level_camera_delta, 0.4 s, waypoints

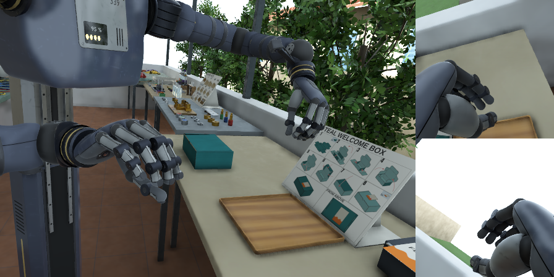R -38 160 325, 73 47 -50, 38 -88 -27, 25, tips 15 27 125, 21 67 125, 4 67 125, -13 67 122, -28 69 109. L 219 146 629, -29 94 -17, -50 0 87, 10, tips 15 -35 125, 21 -59 125, 4 -59 125, -12 -60 122, -27 -62 109. Base. Camera 1234, 3 28 96, 99 -11 0

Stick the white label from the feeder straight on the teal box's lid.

R500500500500500500499t500500500i500500500m500501500l500500500 L500500500500500500501t500500500i501500500m500500500r500500500l500500500 B500500648
